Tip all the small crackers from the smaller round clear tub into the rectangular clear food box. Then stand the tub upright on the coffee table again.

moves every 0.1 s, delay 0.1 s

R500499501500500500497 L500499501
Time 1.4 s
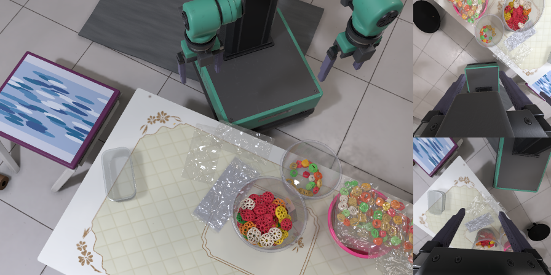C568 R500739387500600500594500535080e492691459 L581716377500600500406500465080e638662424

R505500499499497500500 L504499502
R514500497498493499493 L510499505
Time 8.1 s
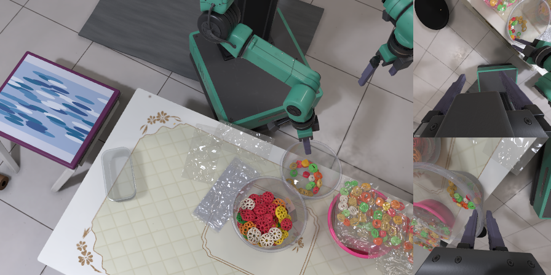C568 R581802361530593480496522597014e512727422 L616746390500600500406500465080e661686449

R499499500500500500496
hold
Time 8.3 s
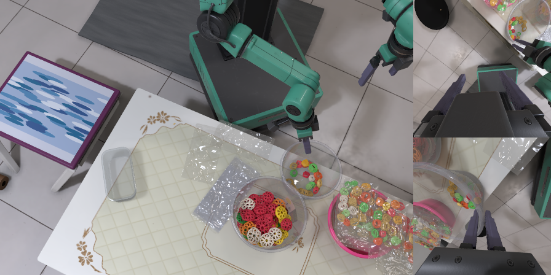C568 R581802360529593480496522597010e512727422 L616746390500600500406500465080e661686449

R500499501500500500497
hold
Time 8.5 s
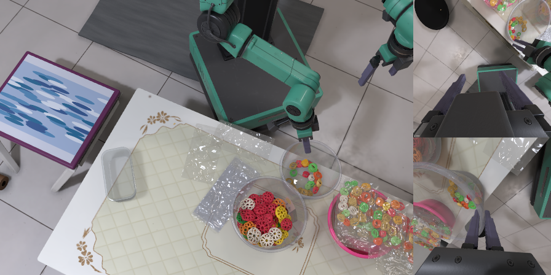C568 R581802361529593480496522597010e512727422 L616746390500600500406500465080e660686449

hold
hold
hold
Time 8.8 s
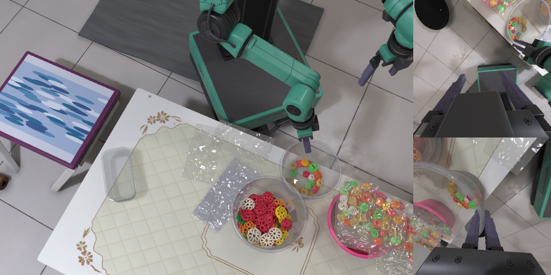C568 R581802361529593480496522597009e512727422 L616746390500600500406500465080e660686449

R500496502
R501491504
R502483506
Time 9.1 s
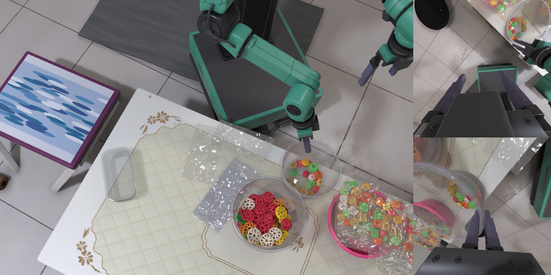C568 R581800361529593480496522597009e511727422 L616746390500600500406500465080e660686449

R502476506
R501466504
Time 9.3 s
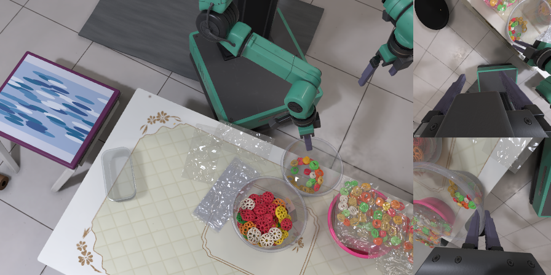C568 R582795363529593480496522597009e510728423 L616746390500600500406500465080e660686449

R500458502
R500453501
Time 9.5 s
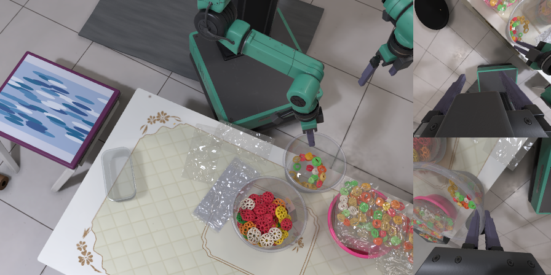C568 R582786363529593480497522597009e509728423 L616746390500600500406500465080e660686449

R500452500
R500458500
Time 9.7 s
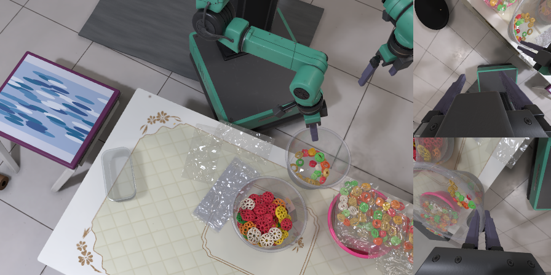C568 R582778363529593480497522597009e509727423 L616746390500600500406500465080e660686449

R500467500
R500481500
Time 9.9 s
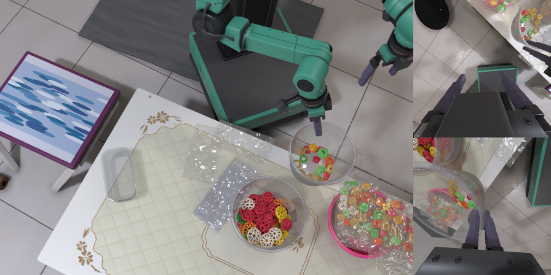C568 R582770363529593480497522597009e509727421 L616746390500600500406500465080e660686449

hold
hold
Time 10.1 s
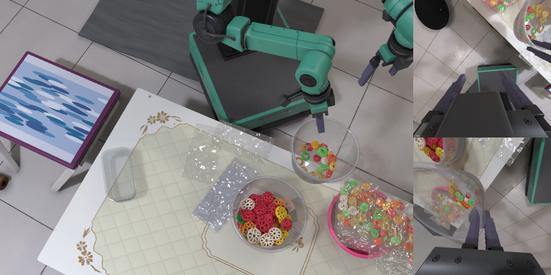C568 R582767363529593480496522597009e509727421 L616746390500600500406500465080e660686449

hold
R495496501500499500500
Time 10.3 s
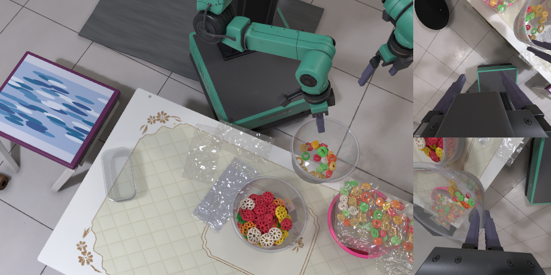C568 R582767363529593480496522597009e509727421 L616746390500600500406500465080e660686449

R488493501500498500500
R480490501500496500500
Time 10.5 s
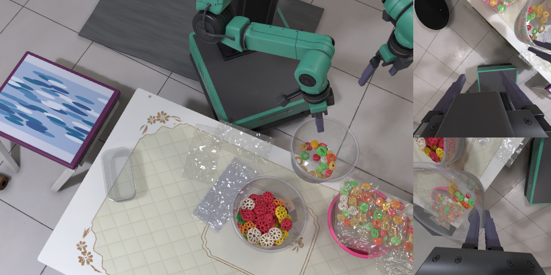C568 R580766363529594481495522597009e508727421 L616746390500600500406500465080e660686449

R472488502500495501500e482500504
R462486501500494502500e477498505
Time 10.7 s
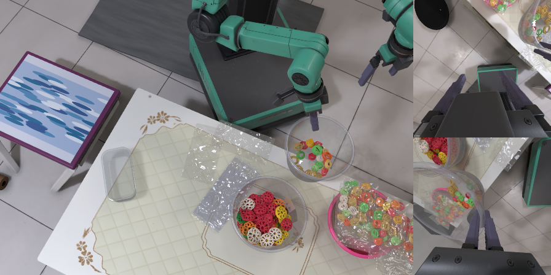C568 R572763364530594482490522597009e503727422 L616746390500600500406500465080e661686449

R454485500500493502500
R449486499501493503500
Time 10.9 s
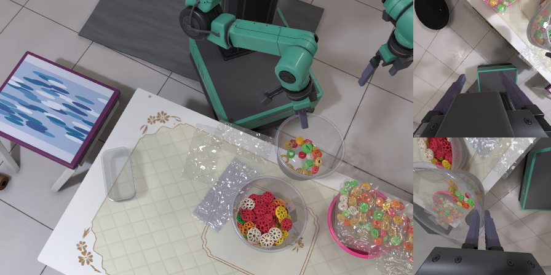C568 R562759364529594484485521597009e497726423 L616746390500600500406500465080e661686449

R448489499502493504500
R448491498502494505500
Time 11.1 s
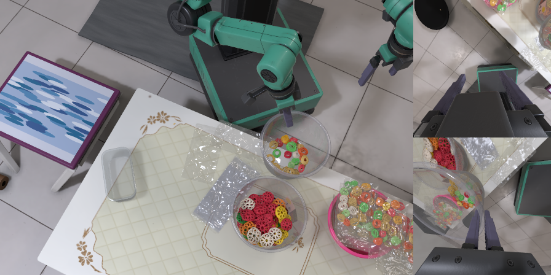C568 R551757364527595487479519596009e490724424 L616746390500600500406500465080e661686449

R447493498501494506500e474490505
R447495498501494506500e476490506
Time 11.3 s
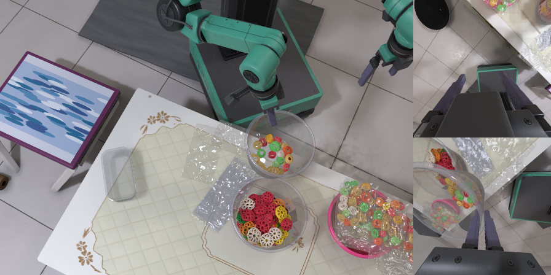C568 R542756363525596488475518595009e484722426 L616746390500600500406500465080e661686449

R446497497502494507500e477488506
R446499496502495507500e479487505
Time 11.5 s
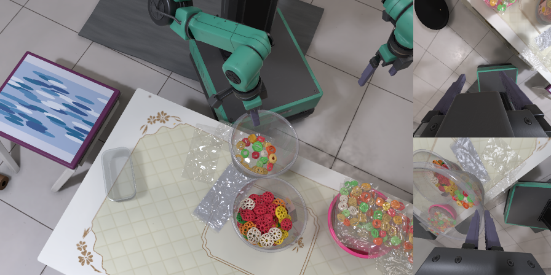C568 R528756363520598492469514594009e479719427 L616746390500600500406500465080e661686449

R446500496501495507500e481487506
R447501496501495508500
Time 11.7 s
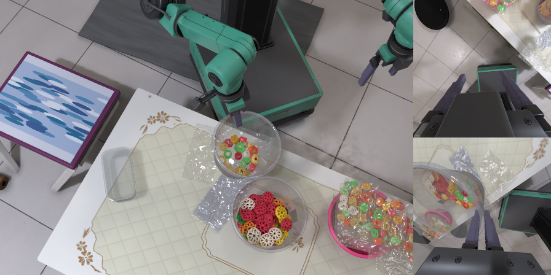C568 R519756362517598493466512593009e475716429 L616746390500600500406500465080e660686449

R447502496501495509500
R447504496501496509500
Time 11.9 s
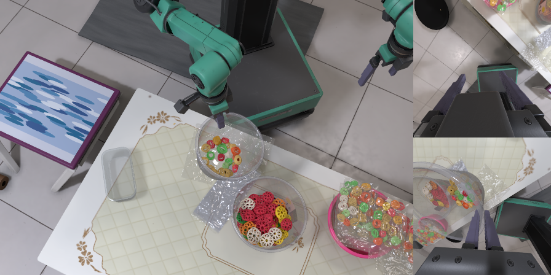C568 R505757361509599495461508592009e471713430 L616746390500600500406500465080e660686449

R446505496501496509500
R446505495501495509500
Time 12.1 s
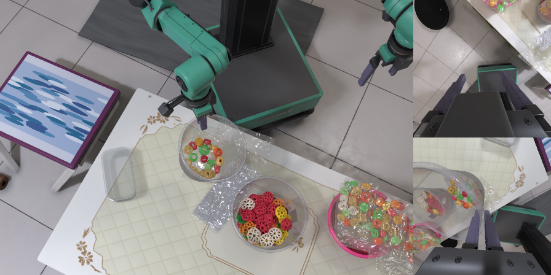C568 R496758360505600496458506591009e468711432 L616746390500600500406500465080e660686449

R447506495501495510500
R448507495500496511500
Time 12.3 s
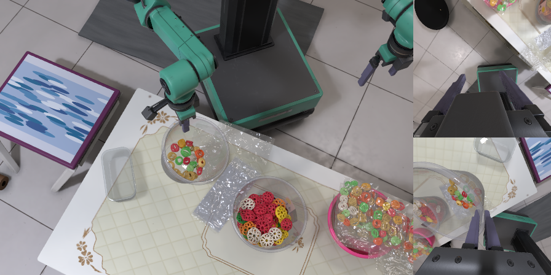C568 R484759359498600498454501589009e465708432 L616746390500600500406500465080e660686449

R448508495500496511500
R447509495500495511500
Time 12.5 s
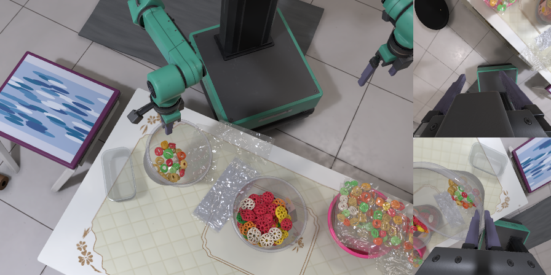C568 R473761358491600498452497587009e463705432 L616746390500600500406500465080e660686449

R447509495499495512500e494492501
R448510495499495512500e495493500
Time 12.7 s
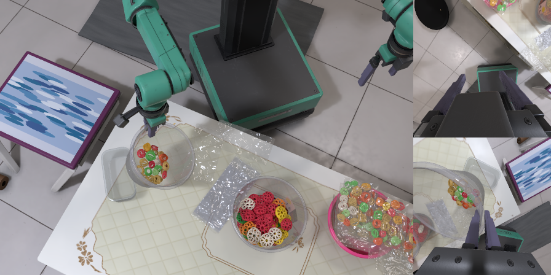C568 R458764357481598497448492585009e461703432 L616746390500600500406500465080e660686449

R448511495499495513500e495493498
R447512495499494514500
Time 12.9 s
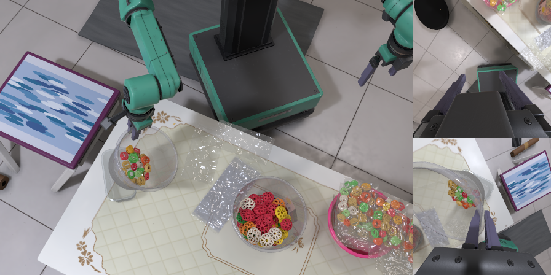C568 R450766356474596497446488584009e460702432 L616746390500600500406500465080e660686449

R449512495499494514500
R456511495498495513500
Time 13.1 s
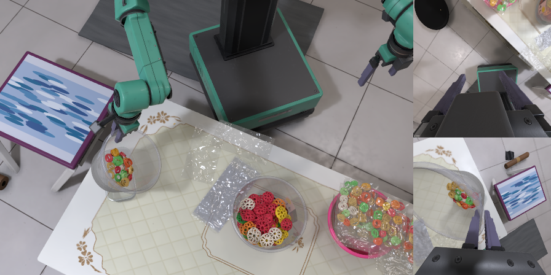C568 R438769355465593496444483581009e459700431 L616746390500600500406500465080e660686449

R465509496498495511500
R475507498498496509500
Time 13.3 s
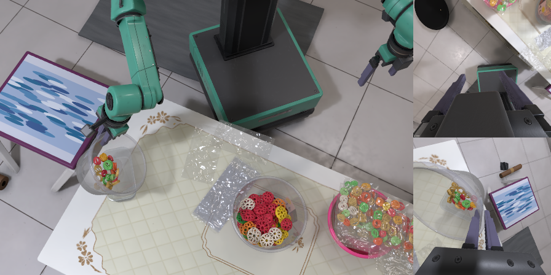C568 R430771354457590494443479579009e459699430 L616746390500600500406500465080e660686449

R483504499498497506500
R492501500499499503500
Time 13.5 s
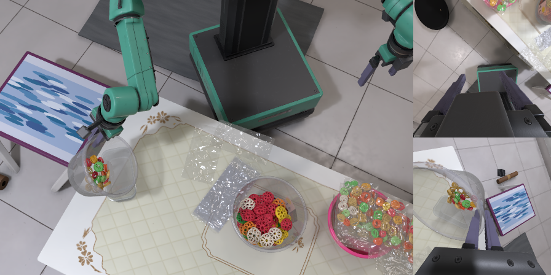C568 R426773354453588492442476578009e458699430 L616746390500600500406500465080e660686449

hold
hold
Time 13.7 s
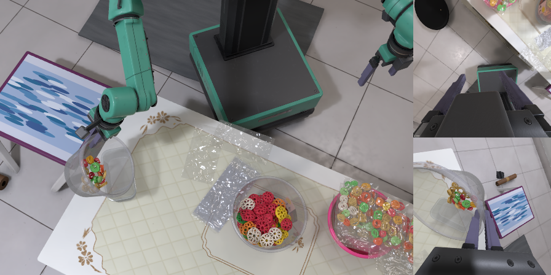C568 R425773354452588492442476578009e458699430 L616746390500600500406500465080e660686449

R501499501
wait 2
R501499501
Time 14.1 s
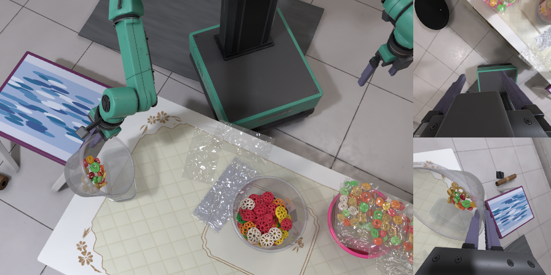C568 R426773354452588492442476578009e458699430 L616746390500600500406500465080e660686449

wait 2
R490502500499498504500
R478505498498495508500
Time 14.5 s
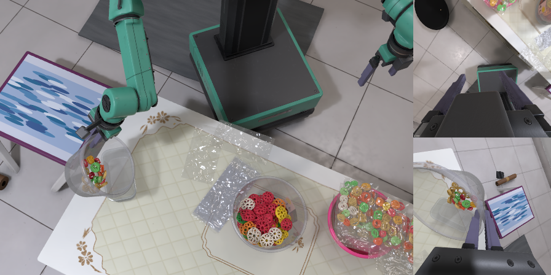C568 R424773354451586491442475577009e458699430 L616746390500600500406500465080e660686449

R471507497497494511500
R470508497496493512500
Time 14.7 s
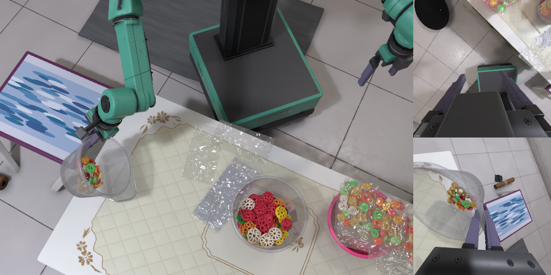C568 R419775353446583488441473576009e459699429 L616746390500600500406500465080e660686449

R476506497496494513500
R485503499496495513500
